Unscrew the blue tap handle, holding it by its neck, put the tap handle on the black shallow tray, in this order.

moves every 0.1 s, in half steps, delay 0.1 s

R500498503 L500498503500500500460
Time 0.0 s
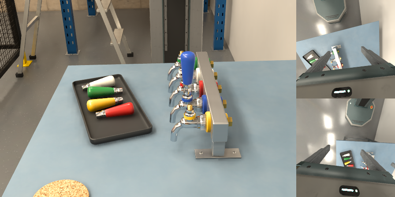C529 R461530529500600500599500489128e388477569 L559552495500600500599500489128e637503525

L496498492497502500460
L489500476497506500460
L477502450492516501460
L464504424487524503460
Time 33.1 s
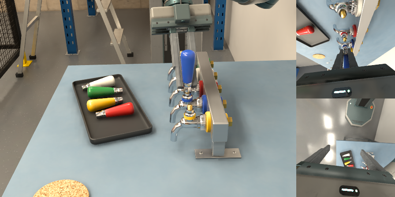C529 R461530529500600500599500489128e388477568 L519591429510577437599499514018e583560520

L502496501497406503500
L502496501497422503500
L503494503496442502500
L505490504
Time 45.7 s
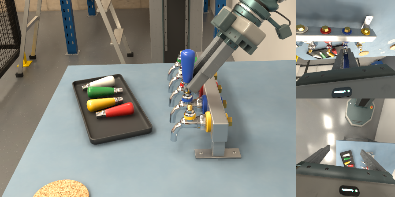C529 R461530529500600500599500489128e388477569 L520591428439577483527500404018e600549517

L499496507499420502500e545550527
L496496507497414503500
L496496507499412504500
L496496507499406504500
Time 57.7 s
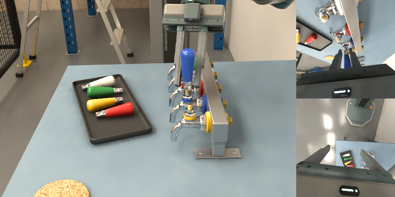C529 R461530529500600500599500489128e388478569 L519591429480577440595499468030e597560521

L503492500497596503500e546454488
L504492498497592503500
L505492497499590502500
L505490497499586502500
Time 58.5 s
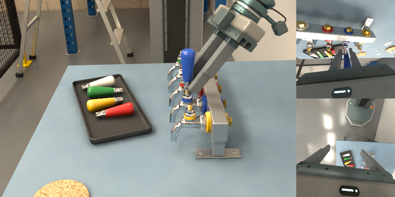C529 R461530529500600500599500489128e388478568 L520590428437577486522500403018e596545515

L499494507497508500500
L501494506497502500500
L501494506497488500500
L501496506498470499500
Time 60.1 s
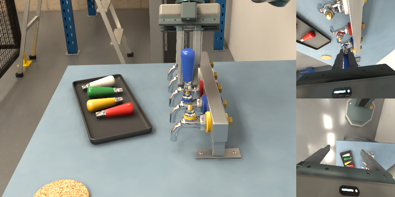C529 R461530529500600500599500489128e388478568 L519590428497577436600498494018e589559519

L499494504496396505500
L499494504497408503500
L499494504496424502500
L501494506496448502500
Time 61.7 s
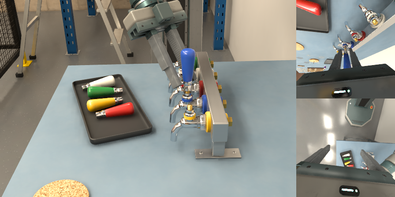C529 R461529530500600500599500489128e388477568 L518589429533577445586500551030e565554519

L504500501498610499500e672542501
L505496504500622500500
L505496507500626500500
L503494505499622502500
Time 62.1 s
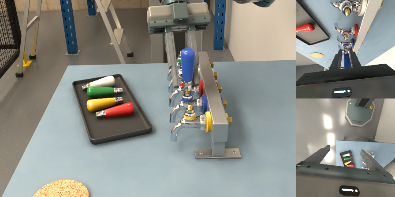C529 R461530529500600500599500489128e388478568 L519590428497577436600499494030e592559520

L502494504499614502500
L502494501497604503500
L503492500499596504500e546458491
L504492498499592504500
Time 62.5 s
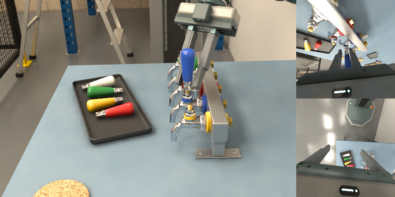C529 R461530529500600500599500489128e387478568 L519591429464577448581499441030e604557521

L505490497499588502500
L504492498499588502500
L500492500499574502500
L500494503497558503477
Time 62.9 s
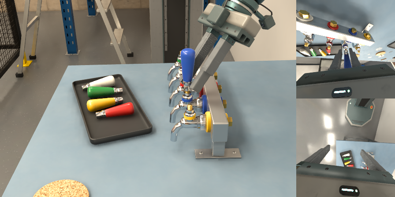C529 R461530529500600500599500489128e388478568 L520590428441577476537500407030e601548517

L499494504499536502500
hold
hold
hold
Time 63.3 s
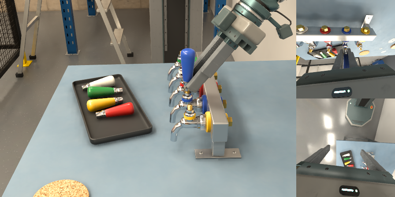C529 R461530529500600500599500489128e388478569 L520590428437577488518500402018e596544515

L501496506500488500500
L501496506500470500500
L499496507500448500500
L499496507499432502500
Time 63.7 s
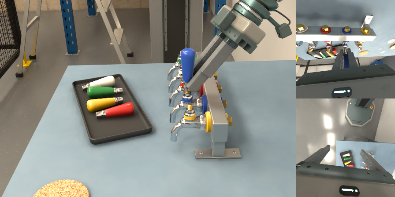C529 R461530529500600500599500489128e388478569 L520590428438577485523500403018e598546516

L499496507499422502500e549542525
L499496507497418503500
L498496509499416504500
L496496507499412504500
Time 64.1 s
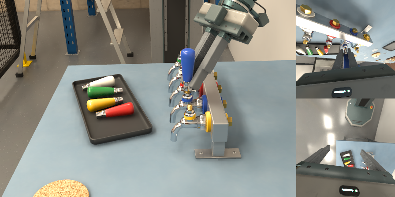C529 R461530529500600500599500489128e388478569 L520590428453577457565498424018e608554520

L496496507499406504500
L496496507499400504500
L498496506499394504500
L498496506501392506500
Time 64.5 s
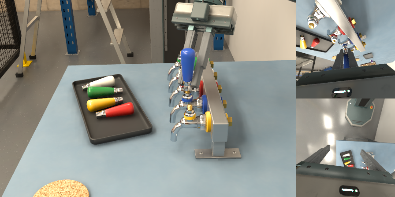C529 R461530529500600500599500489128e388478568 L519590428481576438595498469018e597557520

L498496506499390504500
L498496506499394504500e335472494
L499496504499398504500
L499496504497408503500
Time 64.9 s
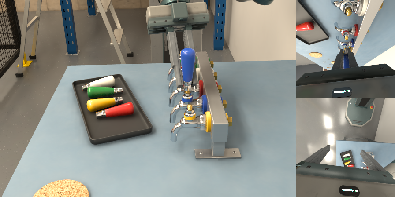C529 R461530529500600500599500489128e388478568 L519590428519576438596499528018e571554518

L499496504497422503500
L501494506499442502500
L501492506499464502500
L501490506
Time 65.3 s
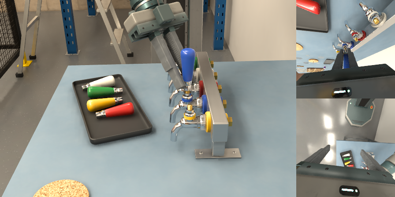C529 R461530529500600500599500489128e388478568 L519590428541576450578500563018e554547520

hold
hold
hold
hold
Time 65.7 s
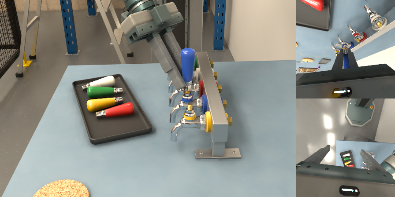C529 R461530529500600500599500489128e388478568 L519590428544577453573500569018e550544520

L501492506497516500512
L501496506497536500500
L503496505497560500500e617558487
L507504504500578500500
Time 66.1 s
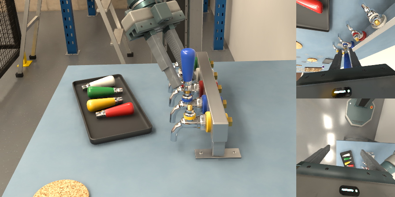C529 R461530530500600500599500489128e388478569 L518589429536576446583501556030e559550519

L509502502500594500500
L506502502501610498500
L506500505501622498500e680524508
L503496505498626499500e667504510
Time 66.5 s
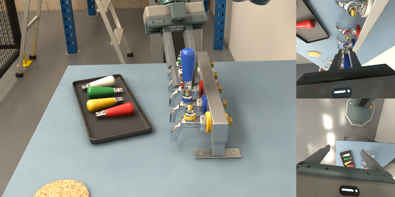C529 R461530529500600500599500489128e388478568 L519590428502577436600500503030e586558519

L505496507500624500500
L505496504499614502500
L504494501499602502500e574468501
L504494498500594503500
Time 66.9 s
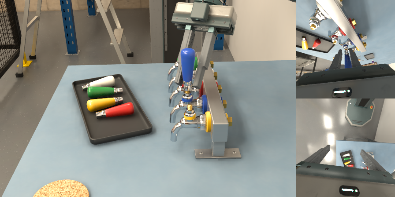C529 R461530529500600500599500489128e387478568 L519590429464577448581499442030e606555520

L504494498500588503500
L503492497500586503500
L504492498497586503500
L500492500497576503500
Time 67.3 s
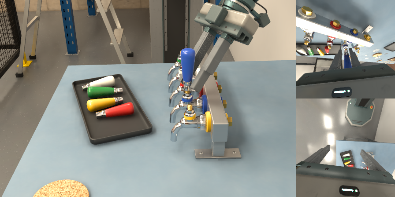C529 R461530529500600500599500489128e388478568 L520590429445577469550500413030e607551519

L500494503497560503477
L499496504499540502500
hold
hold
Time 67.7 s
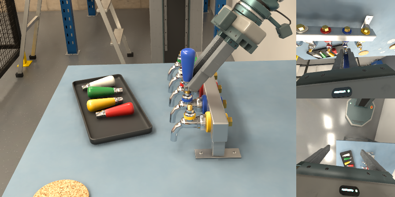C529 R461530529500600500599500489128e388478568 L520590428436576488518500402018e596544515

hold
L501496506498490499500
L501496506498474499500
L499496507498452499500
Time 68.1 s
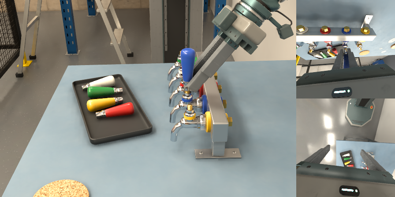C529 R461530529500600500599500489128e388478569 L520590428437577487520500402018e596544515

L499498507499436502500e554554526
L499496507499424502500e541560529
L498496506499418504500
L496496507499414504500
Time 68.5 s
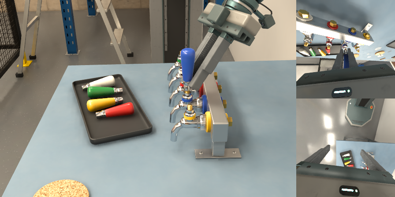C529 R461530529500600500599500489128e387478569 L520590428447577465554499416018e606551519

L496496507499408504500
L496496507499402504500
L496496505499396504500
L496496505499392504500
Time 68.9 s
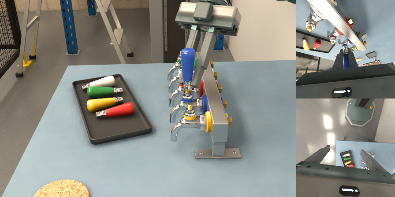C529 R461530529500600500599500489128e388478568 L519590428476576440592498461018e601559521

L496496505499390504500
L497496503499390504500
L499496504499392504500
L500496503499398504500
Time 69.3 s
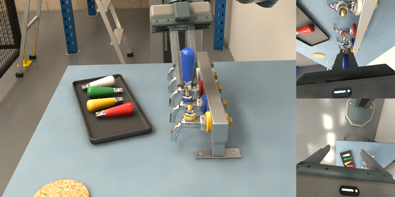C529 R461530529500600500599500489128e388478568 L519590429515577437598499521018e577558519

L500496503497406503500e337436506
L500496503497422503500
L502496504497442500500
L502492504497466500500
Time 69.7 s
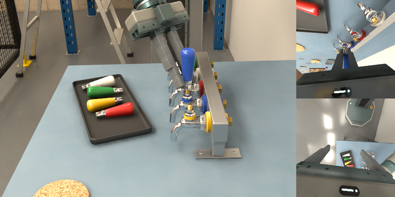C529 R461530529500600500599500489128e388478568 L519590428539577449580500560018e558550520

L503490505
hold
hold
hold
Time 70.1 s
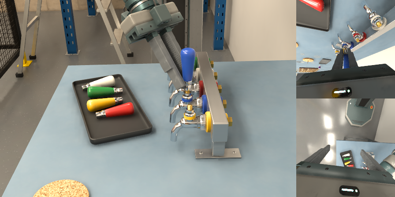C529 R461530529500600500599500489128e388478568 L519590428544577453573500568018e550546521

L502492504497514500512
L502496504497534500500
L505502504500560500500
L507504501500578500500e638564492
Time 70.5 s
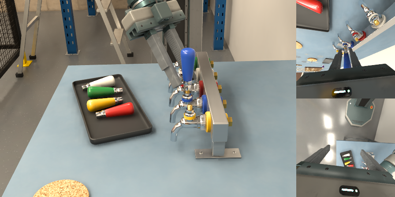C529 R461530530500600500599500489128e388477568 L518589429538576448580501560030e554548520

L506502502500594500500
L505502504500610500500
L503498505500622500500e677528508
L505498507500624500500
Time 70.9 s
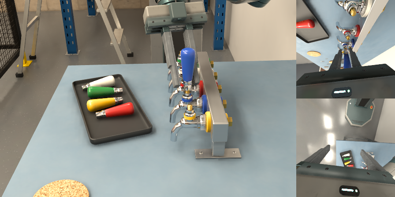C529 R461530529500600500599500489128e388478568 L519590428507576436599500511030e578559519

L505496504500622500500
L505496504500614500500
L503494500499604502500e574466498
L503494500499598502500
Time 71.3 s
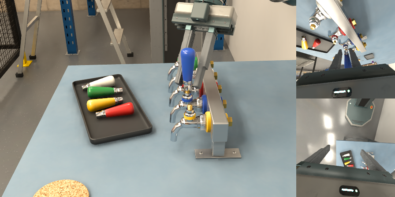C529 R461530529500600500599500489128e388478568 L519590429464577448581499442030e605557521

L504494498499592502500
L504492498500590503500
L503492500500586503500
L500492500499574504500
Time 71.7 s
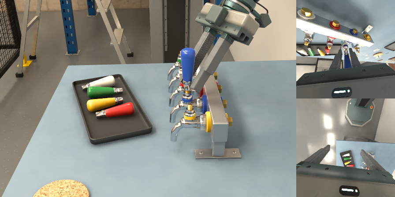C529 R461530529500600500599500489128e388478568 L520590428443578473543500409030e604551518

L499494502497558503477
L499496504499536502500
L499494507497520500500
hold
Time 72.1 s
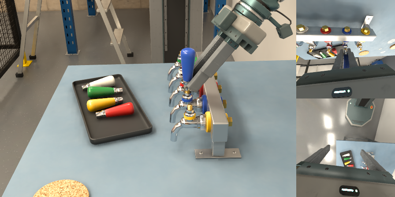C529 R461530529500600500599500489128e388478568 L520590428437576488518500402018e596545515

L499494507498502499500
L501494506498486499500
L499494507500470500500e540520512
L499496507500448500500
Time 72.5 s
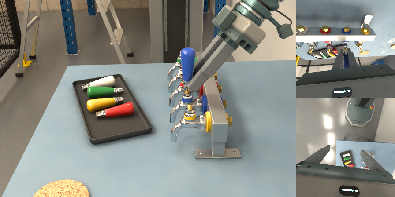C529 R461530529500600500599500489128e388478569 L520590428438577486521499402018e596545515

L499496507499430502500e559544525
L498494506499420502500
L496494507499416504500
L496494507499414504500
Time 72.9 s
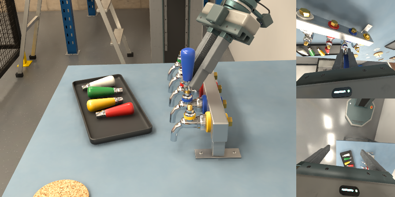C529 R461530529500600500599500489128e387478569 L520590428448577463557499418018e606552519

L496494507499410504500
L495494506499404504500
L496494505499398504500
L496494505498394506500
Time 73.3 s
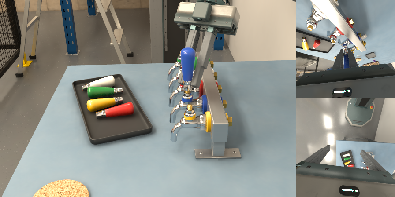C529 R461530529500600500599500489128e388478568 L519590429478577440593498463018e601557520

L497494503498392506500
L497494503498390506500
L497494503497394503500
L499494502497398503500
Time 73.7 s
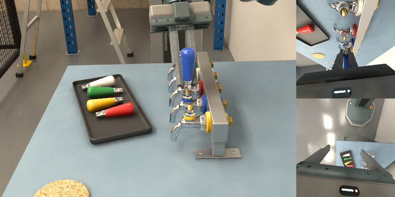C529 R461530529500600500599500489128e388478568 L519590429511577437599499516018e584557519

L500494503497408503500
L502494504496422502500
L502492504496442499500
L503486505496466499500
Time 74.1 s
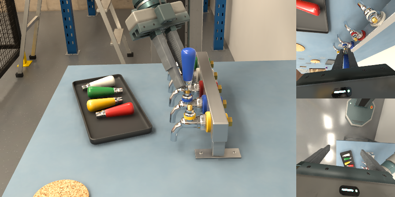C529 R461530529500600500599500489128e388478568 L519590428541577451577500564018e553547520

L503484505
hold
hold
hold
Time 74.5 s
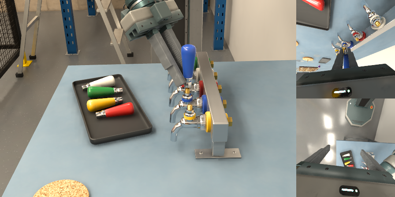C529 R461530529500600500599500489128e388477568 L519588429544576453573501569018e550545521

hold
L501486506
L503476513502500501500
L499466530508492506500
